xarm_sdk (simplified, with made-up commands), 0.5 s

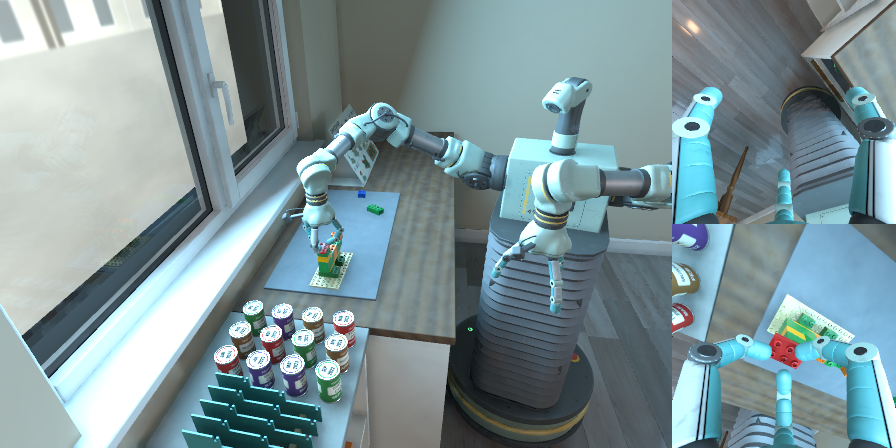R 448 -589 156, 0 0 -100, -98 -19 0, 30, tips 0 -24 132, 19 11 133, -20 11 132. L 511 -16 240, 0 0 -100, 0 -100 0, 142, tips 0 82 147, 71 -41 147, -71 -41 147. Base. Camera 1325 -52 841, -75 -41 -51, -44 89 -7
right.set_servo_cartesian([448.2, -588.8, 155.9, -179.9, 0.0, -78.8])
right.set_gripper_position(178)
right.move_thumb(0.0, -23.7, 132.3)
right.move_index(19.0, 10.8, 132.9)
right.move_middle(-19.9, 11.3, 132.5)
left.set_servo_cartesian([510.5, -15.8, 240.3, -179.9, 0.1, 0.0])
left.set_gripper_position(850)
left.move_thumb(0.0, 82.0, 146.6)
left.move_index(71.1, -41.0, 146.5)
left.move_middle(-71.1, -41.1, 146.5)
base.move(0.0, 0.0, 0.0)

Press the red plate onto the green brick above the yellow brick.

right.set_servo_cartesian([439.9, -590.5, 157.5, -179.9, 0.1, -78.8])
right.set_gripper_position(79)
right.move_thumb(0.0, -17.0, 132.3)
right.move_index(9.6, 5.2, 132.0)
right.move_middle(-12.5, 7.6, 132.5)
left.set_servo_cartesian([510.3, -16.0, 240.4, -179.9, 0.1, 0.0])
base.move(0.2, 0.1, 0.0)
